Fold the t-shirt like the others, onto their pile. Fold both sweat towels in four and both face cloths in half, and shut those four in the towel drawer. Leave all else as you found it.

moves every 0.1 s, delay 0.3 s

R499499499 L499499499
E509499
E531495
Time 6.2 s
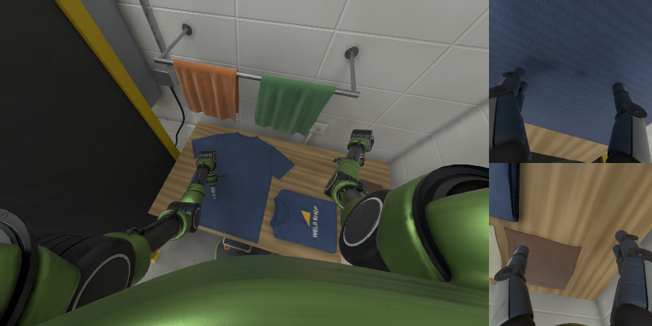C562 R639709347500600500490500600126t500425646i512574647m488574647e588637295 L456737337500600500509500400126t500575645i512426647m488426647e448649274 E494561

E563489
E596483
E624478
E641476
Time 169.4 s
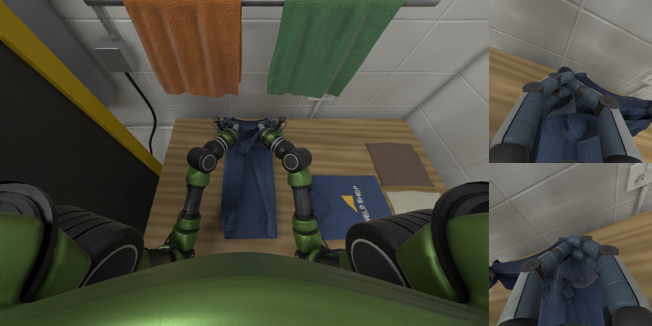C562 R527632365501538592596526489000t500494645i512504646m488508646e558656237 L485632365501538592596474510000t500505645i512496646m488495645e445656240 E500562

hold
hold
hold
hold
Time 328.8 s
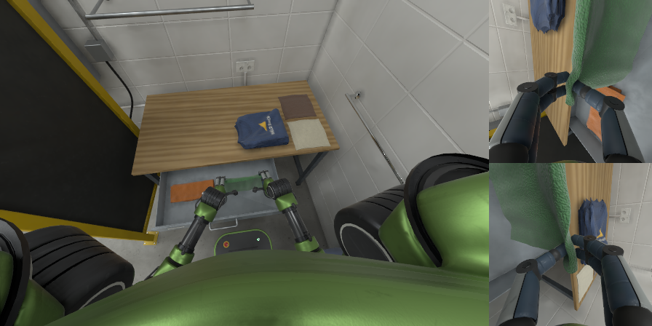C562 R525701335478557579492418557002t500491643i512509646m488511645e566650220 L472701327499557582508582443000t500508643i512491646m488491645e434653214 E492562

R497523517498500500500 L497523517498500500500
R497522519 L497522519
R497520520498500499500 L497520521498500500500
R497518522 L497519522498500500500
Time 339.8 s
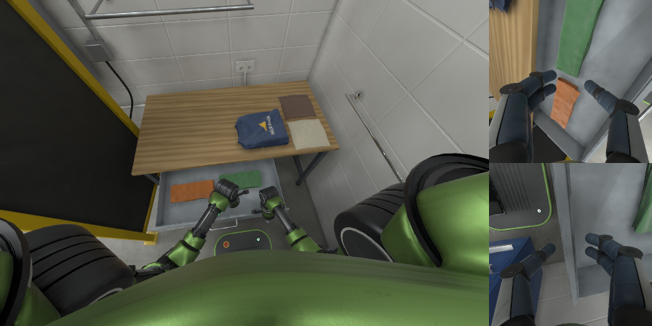C562 R531746296497598517486483597045t500468645i512530646m488530647e563654232 L484715318492583555527555421042t500530645i512471647m488471647e439656227 E492562

R498500514
R497500521
R497499522
R496499524
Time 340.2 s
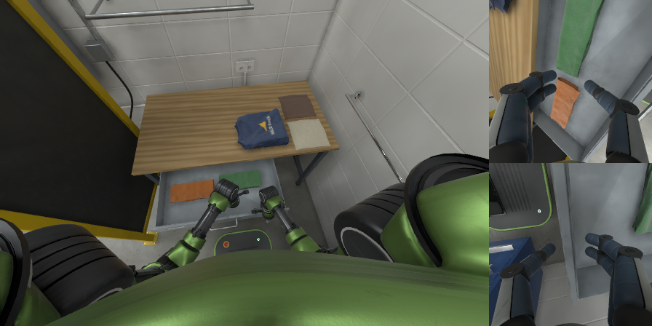C562 R531746297497599517486483598045t500468645i512530646m488530647e563654233 L484715318492583555527555421042t500530645i512471647m488471647e439656227 E492562

R496499525501500500500t500503500
R496500526t500505500
R496500526
R496500526t500506499
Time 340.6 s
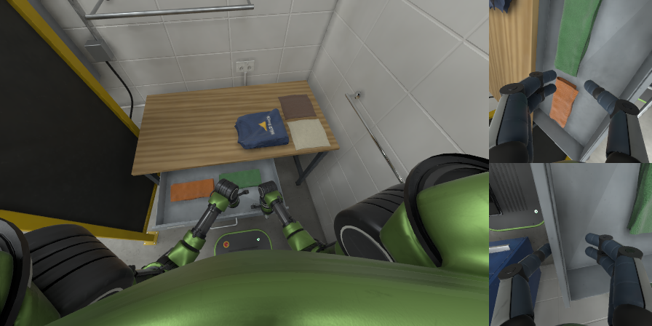C562 R530746304497599516486483598049t500465646i512530646m488530647e560655238 L484715318492583555527555421042t500530645i512471647m488471647e439656227 E492562

R496499525t500506499
R496499525t500506499
R496499525t500506499
R496499525
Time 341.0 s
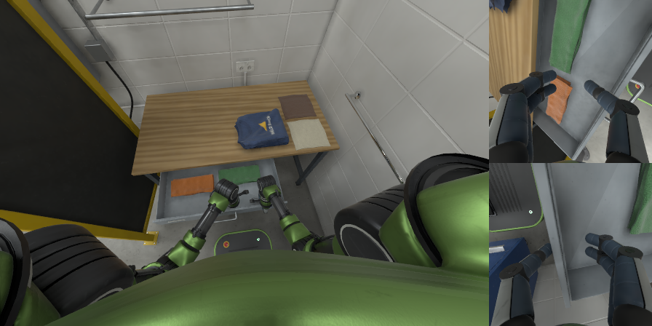C562 R529746312497599517486483598047t500467646i512530646m488530647e556656246 L484715318492583555527555421042t500530645i512471647m488471647e439656227 E492562

R496499525
R496499525t500506499
R496499524
R497499518t500506500
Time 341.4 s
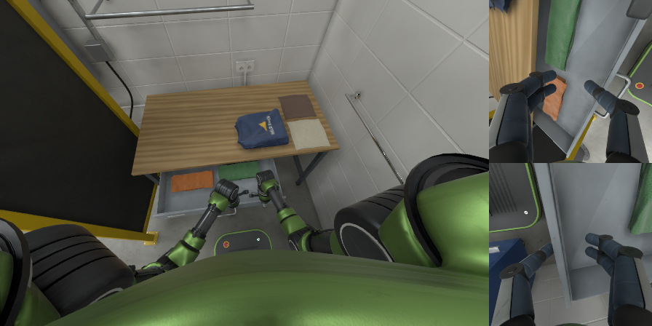C562 R528746320497599517486483598045t500468645i512530646m488530647e554656253 L484715318492583555527555421042t500530645i512471647m488471647e439656227 E492562

hold
hold
hold
Rt500502499
